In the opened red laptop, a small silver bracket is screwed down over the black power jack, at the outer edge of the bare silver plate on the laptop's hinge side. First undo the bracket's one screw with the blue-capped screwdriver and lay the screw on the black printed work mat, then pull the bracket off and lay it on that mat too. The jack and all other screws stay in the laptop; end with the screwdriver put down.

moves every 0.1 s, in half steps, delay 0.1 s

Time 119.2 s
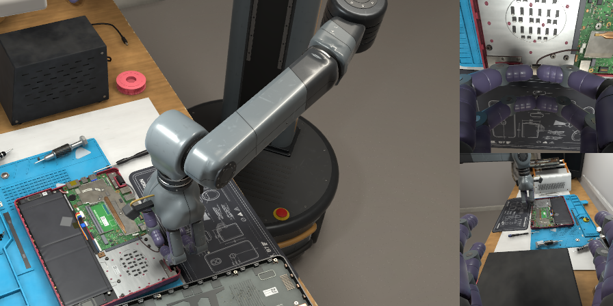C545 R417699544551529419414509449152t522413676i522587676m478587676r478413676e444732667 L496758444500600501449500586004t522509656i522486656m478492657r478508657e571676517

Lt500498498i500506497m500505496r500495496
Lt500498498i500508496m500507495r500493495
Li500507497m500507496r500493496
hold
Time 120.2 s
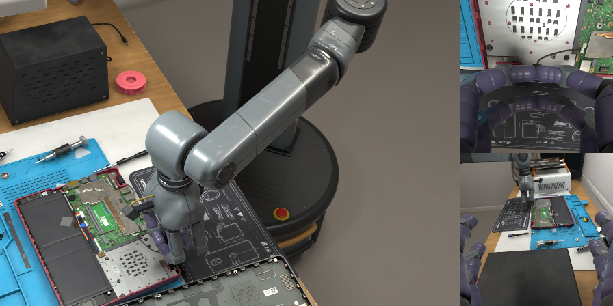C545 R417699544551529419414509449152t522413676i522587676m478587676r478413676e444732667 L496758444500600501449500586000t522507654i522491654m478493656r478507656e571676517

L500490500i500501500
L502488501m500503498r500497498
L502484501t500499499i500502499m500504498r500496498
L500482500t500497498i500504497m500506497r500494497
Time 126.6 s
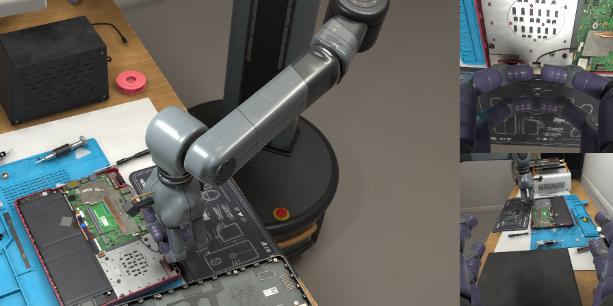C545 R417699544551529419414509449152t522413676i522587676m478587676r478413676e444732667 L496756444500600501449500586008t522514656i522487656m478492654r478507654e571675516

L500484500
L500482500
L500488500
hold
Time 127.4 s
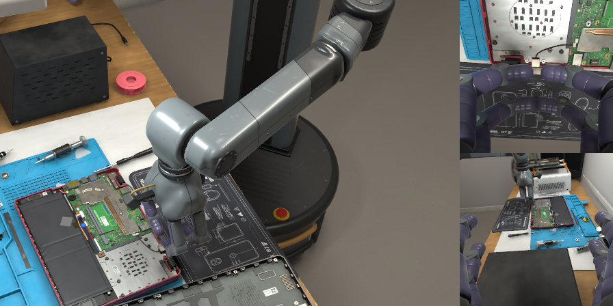C545 R417699544551529419414509449152t522413676i522587676m478587676r478413676e444732667 L497752445500600500449500586008t522514656i522487656m478492654r478507654e573674515

L534500538
L537502542
L536508544
L530518537
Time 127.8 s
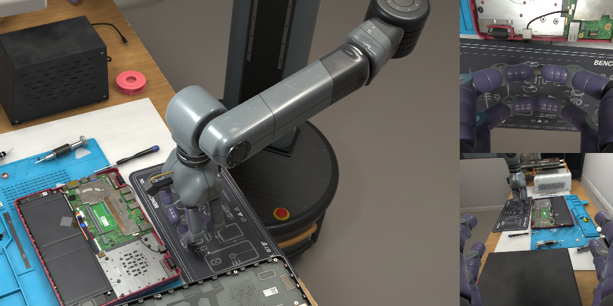C545 R418699544551529419414509449152t522413676i522587676m478587676r478413676e444732667 L504752453500600500449500586008t522514656i522487656m478492654r478507654e589675513

L523526528
L517530520
L511530513
L507522508
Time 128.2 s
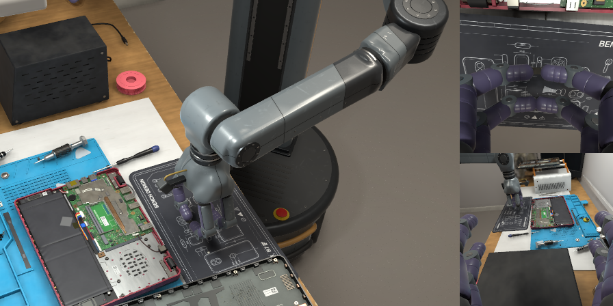C545 R417699544551529419414509449152t522413676i522587676m478587676r478413676e444732667 L509758459500600500449500586008t522514656i522487656m478492654r478507654e598677513

L504514505
hold
L502502501
hold
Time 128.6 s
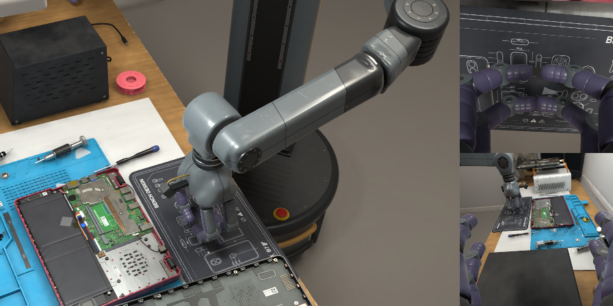C545 R417699544551529419414509449152t522413676i522587676m478587676r478413676e444732667 L510761460500600501449500586008t522514656i522487656m478492654r478507654e599678514

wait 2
L500502500
L500504500
L500506500
L500506500
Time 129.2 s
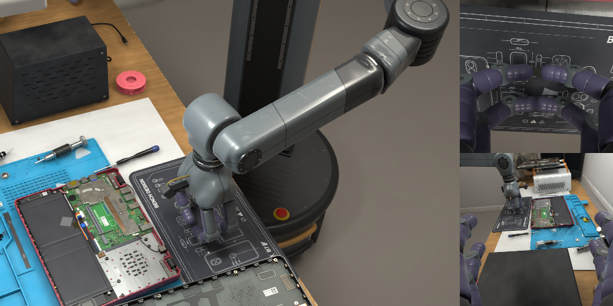C545 R417699544551529419414509449152t522413676i522587676m478587676r478413676e444732667 L510762460500600501449500586008t522514656i522487656m478492654r478507654e599679514

L500506500
L500506500
L500508500
L500500500
hold
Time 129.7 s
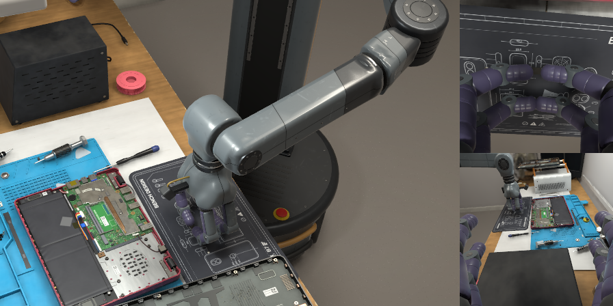C545 R418699544551529419414509449152t522413676i522587676m478587676r478413676e444732667 L510762459500600500449500586008t522514656i522486656m478492654r478507654e599679514

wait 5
Lt500496497i500507496m500504498r500496498
L500500500t500499499i500503499m500501499r500499499
Lt500501500i500499500m500499500r500501500
Lt500502500i500498500m500498500r500502500
Lt500504500i500496500m500497500r500503500
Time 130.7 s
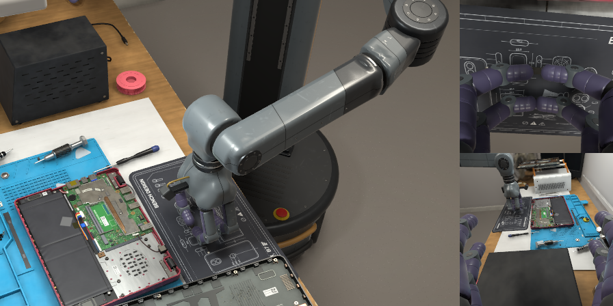C545 R417699544551529419414509449152t522413676i522587676m478587676r478413676e444732667 L510762459500600501449500586009t523514656i522486656m478491655r478509655e599679514

Lt500507500i500493500m500491500r500509500
Li500493500m500489501r500511501
hold
Li500498500m500495501r500505501
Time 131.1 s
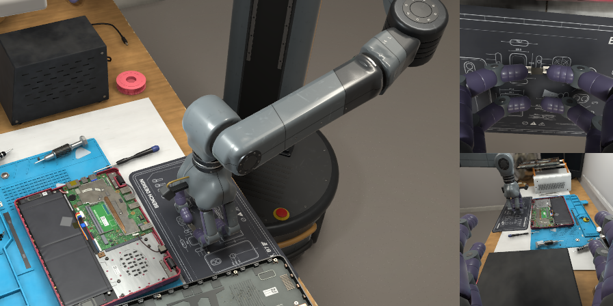C545 R417699544551529419414509449152t522413676i522587676m478587676r478413676e444732667 L510762459500600501449500586022t523521656i522480656m478482655r478518655e599679514

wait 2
Lm500499500r500501500
L500498500
L500494500
L500488500
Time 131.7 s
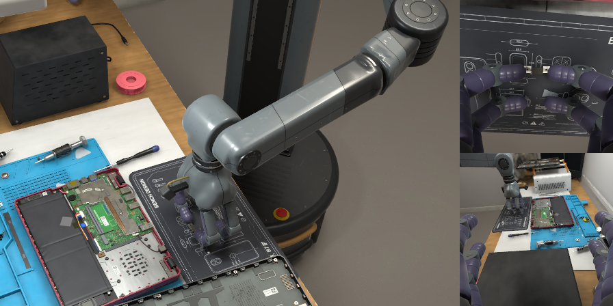C545 R417699544551529419414509449152t522413676i522587676m478587676r478413676e444732667 L510762459500600501449500586024t523522656i522478657m478479656r478521656e599679514

L500480500
L500472500
L502466501
L502468501
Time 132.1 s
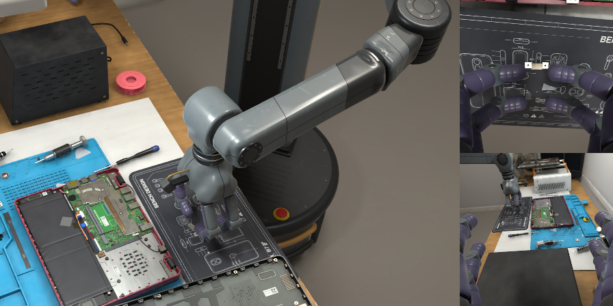C545 R417699544551529419414509449152t522413676i522587676m478587676r478413676e444732667 L510757459500600500449500586024t523522656i522478657m478479656r478521656e599677513

L500480500
hold
hold
hold
L502488501497500501500t500508500i500492499m500492500r500509500
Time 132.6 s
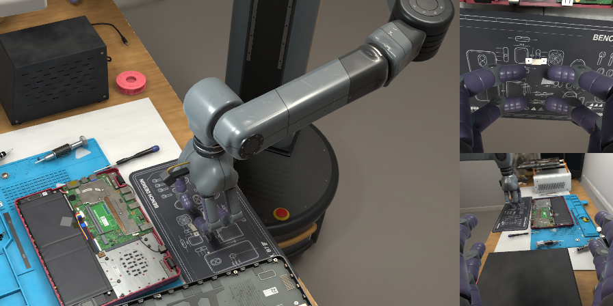C545 R417699544551529419414509449152t522413676i522587676m478587676r478413676e444732667 L510753460500600501449500586024t523522656i522478657m478479656r478521656e600675513

L503476504496500503500t500514504i500484507m500483508r500517508
L507458513490500506500t500516511i500482512m500484511r500516511
L513448523484500509500i500488510m500488510r500512510
L522440532477500513500i500494505m500494505
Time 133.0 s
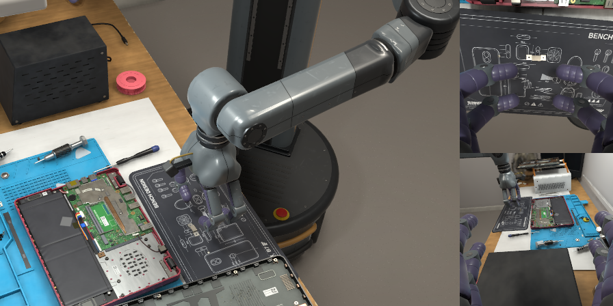C545 R417699544551529419414509449152t522413676i522587676m478587676r478413676e444732667 L510748461498600496449502586051t523535661i522465663m478465663r478535663e605673513

L526436541473500517500r500502502
L528436549468500522500t500503502m500499501
L531438553465500522500t500501500
L529442552467502519500t500500499
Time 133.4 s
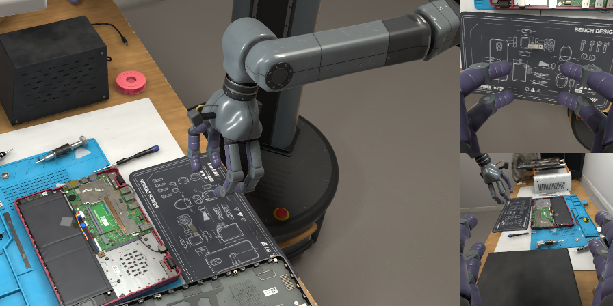C545 R417699544551529419414509449152t522413676i522587676m478587676r478413676e444732667 L515734468484595475448514584062t523540668i522459668m478459668r478541668e626668518

L525448547471502516500t499500500
L518462534479500514500
L514476521486500509500t500501501
L506490510494500503500
